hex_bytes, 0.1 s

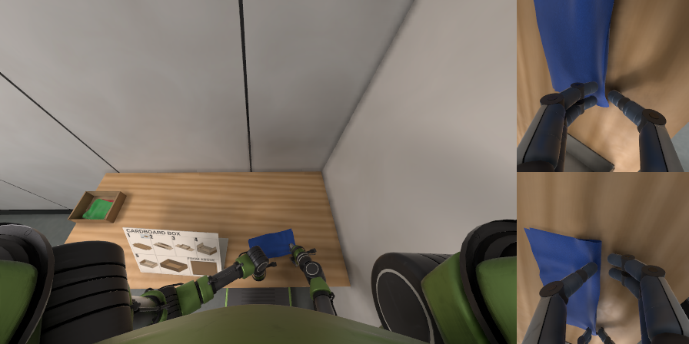R 183 997 152, -7 98 18, 35 19 -92, 15, tips 0 -16 146, 12 15 147, -12 15 147. L -7 997 118, -6 93 37, 16 37 -91, 14, tips 0 16 145, 12 -15 146, -12 -15 146. Base. Camera 1020, 0 83 56, 100 0 0

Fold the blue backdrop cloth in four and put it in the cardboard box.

7FE8057FC800800800E2D8008008008008008008008008007FF80A7FD800800800E23800800800800800800800800800800800800
